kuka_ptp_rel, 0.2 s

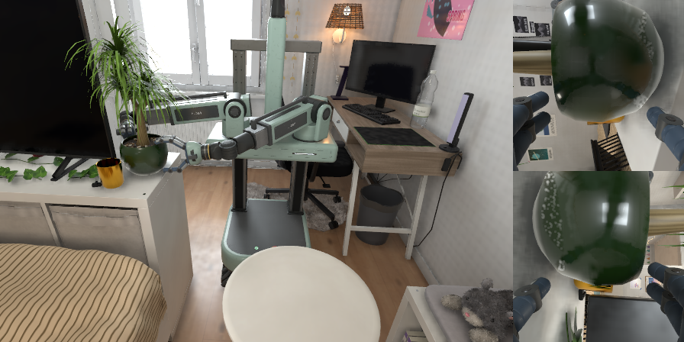R joints 86 82 87 77 -110 -103, 300 -571 851, 89 42 -16, 14 8 99, 101, tips 0 -59 146, 12 58 147, -12 58 147. L joints -46 80 45 91 -40 -98, 385 -402 851, 7 -99 -11, 1 11 -99, 101, tips 0 60 145, 12 -59 146, -12 -58 146. Torso joints 448. Camera 1327 -18 1293, -89 -3 -46, -5 100 3

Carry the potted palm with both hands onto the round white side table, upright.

R: PTP_REL {A1 -1.37, A2 -0.61, A3 -0.7, A4 0.77, A5 0.38, A6 -1.08}
R: GRIP(100.3)
L: PTP_REL {A1 -1.09, A2 -0.11, A3 3.2, A4 0.46, A5 1.50, A6 -0.24}
L: GRIP(101.0)
